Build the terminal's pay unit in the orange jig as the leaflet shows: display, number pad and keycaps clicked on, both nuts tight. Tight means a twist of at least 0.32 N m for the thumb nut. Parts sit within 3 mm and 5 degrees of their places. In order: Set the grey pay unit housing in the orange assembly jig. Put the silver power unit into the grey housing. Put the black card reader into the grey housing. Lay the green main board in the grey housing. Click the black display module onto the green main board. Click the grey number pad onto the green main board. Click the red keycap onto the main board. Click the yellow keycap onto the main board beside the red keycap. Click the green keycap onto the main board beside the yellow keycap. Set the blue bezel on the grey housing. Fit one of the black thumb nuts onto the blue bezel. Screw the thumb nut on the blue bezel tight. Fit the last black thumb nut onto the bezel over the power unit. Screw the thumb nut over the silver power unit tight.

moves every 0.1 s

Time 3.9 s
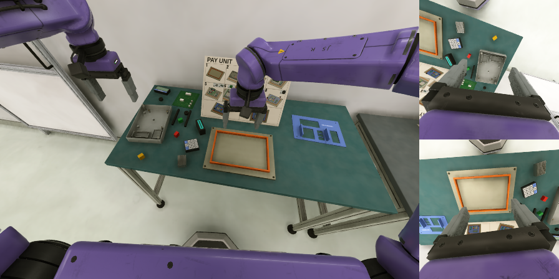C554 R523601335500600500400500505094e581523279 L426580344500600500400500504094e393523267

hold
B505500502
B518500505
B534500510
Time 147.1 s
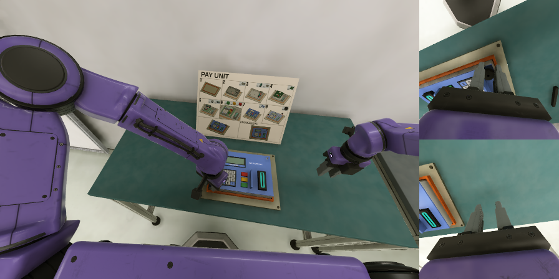C554 R601633306500600500599500486030e606520245 L498645299500600500429500571023e437534297

L496500505500575500500
L498500506500578500500e474530514
L499500507500579500500e475533513
L500500507500579500500e478534512
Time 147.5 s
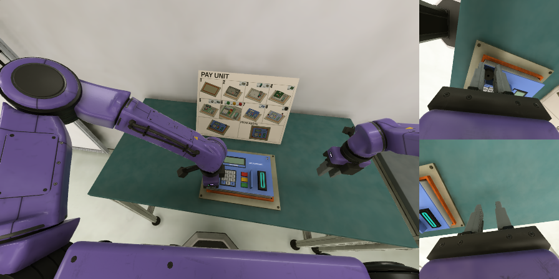C554 R601633306500600500599500486030e607520245 L498645301500600500507500600023e428543302

L502500506500575500500e483531510
L502500504500555500500e489520506
L501500502500527500510
L500500499500488500506
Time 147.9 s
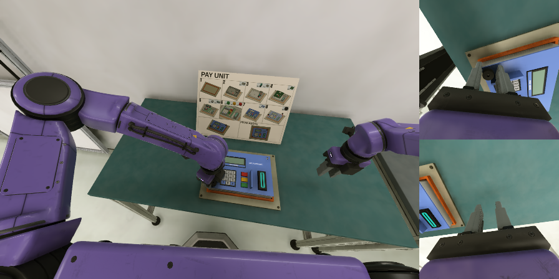C554 R601633306500600500599500486030e607520245 L498645302500600500559500581031e424550304

L498500496500456500500e508483495
L498499494500434500500e512476493
L499499493499425500500e515473491
L500499493500422500500e519471489
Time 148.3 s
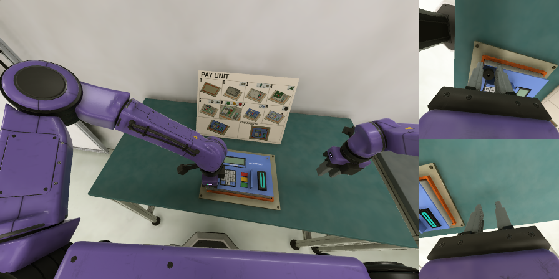C554 R601633306500600500599500486030e607520245 L498646301500600500495500600029e427545302

L502500493500421500500e523470487
L503500494500421500500e526470485
L504500495500425500500e527472484
L503500497500445500500e521480487
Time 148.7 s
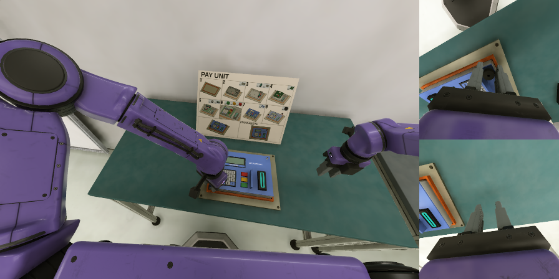C554 R601633306500600500599500486030e606520245 L498646299500600500422500562029e435535298

L501500499500473500471
L499500501499512500500
L497500503499544499500
L496500504500566499500e473526515
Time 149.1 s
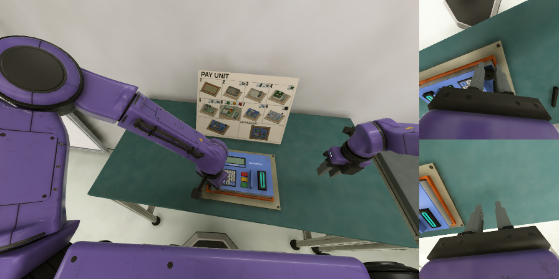C554 R601632306500600500599500486030e606520245 L498645299500600500429500571023e436534297

L497500506500575499500e471530516
L498500506500578499500e472532515
L499500507500579499500e476532513
L501500507500579499500e479531511
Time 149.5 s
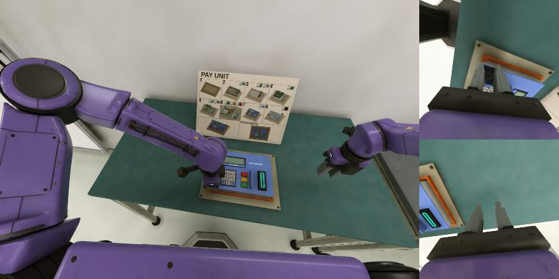C554 R601633306500600500599500486030e607520245 L498646301500600500507500600023e428543302

L502500506500575499500e483529509
L502500504500555499500e489522506
hold
hold
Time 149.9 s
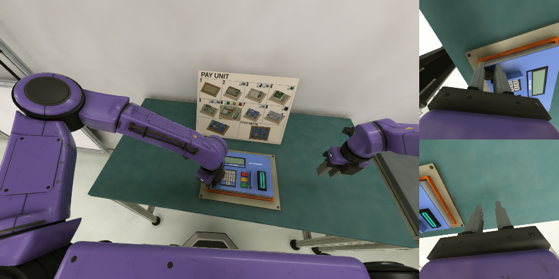C554 R601633306500600500599500486030e607520245 L498646302500600500560500580023e424551304

L500499500500504500500
hold
hold
hold
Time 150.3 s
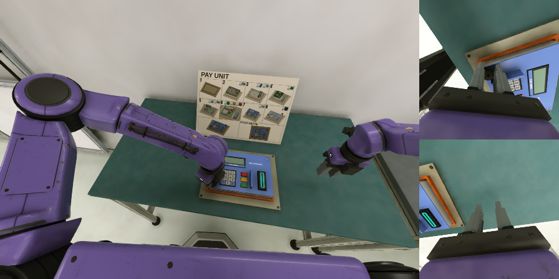C554 R601633306500600500599500486030e606520245 L498646302500600500562500578023e424551304

L499499498500476500510
L498499496500451500506e507483495
L498499494500431500500e512476492
L499500492499424500500e515474491
